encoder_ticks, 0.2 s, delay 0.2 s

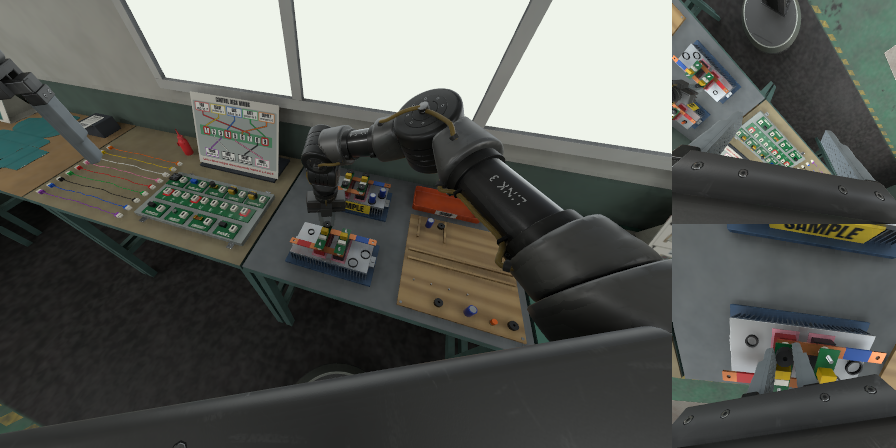R joints 92 -3 -122 64 -62 15 -14, 589 -46 945, 0 0 -100, -9 -100 0, 24. L joints 161 37 -131 115 -79 51 165, 400 321 1361, 0 0 -100, -22 98 0, 110. Torso joints 845. Base. Camera 125 -10 1534, 61 -8 -79, -14 -99 0
3094,2011,665,2777,1344,2218,1884,24,3878,2467,560,3353,1147,2626,3924,110,845,0,0,2048

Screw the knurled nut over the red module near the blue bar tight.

3044,2042,797,2759,1239,2125,2455,17,3880,2466,559,3350,1144,2629,3920,110,843,0,0,2048
